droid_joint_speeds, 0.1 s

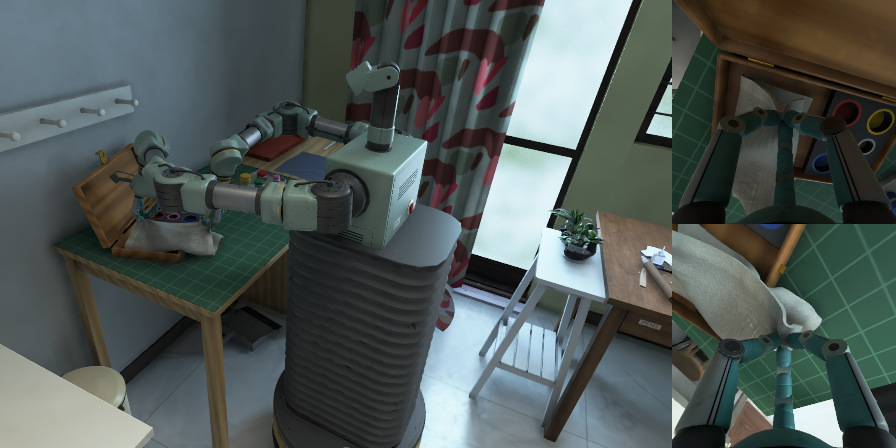R joints 95 0 -100 90 -125 89 42, 495 114 87, 23 10 -97, -88 -40 -25, 5, tips 0 -12 145, 10 6 144, -7 4 144. L joints 87 22 -86 61 -138 102 -14, 682 195 89, 22 9 -97, 91 -37 17, 1, tips 0 9 145, 10 -7 144, -5 -1 142. Torso joints 291. Base. Camera -327 1017 817, 35 -79 -51, -89 -45 8

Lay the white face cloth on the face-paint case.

[-0.17, 0.05, -0.10, 0.03, -0.15, -0.12, 0.08, 1.00, 0.000, 0.000, 0.000, 0.000, 0.000, 0.000, 0.000, 0.000, 0.000, -0.17, -0.15, 0.03, -0.25, -0.03, -0.20, 0.01, 1.00, 0.000, 0.000, 0.000, 0.000, 0.000, 0.000, 0.000, 0.000, 0.000, 0.000, 0.000, 0.000, 0.00]
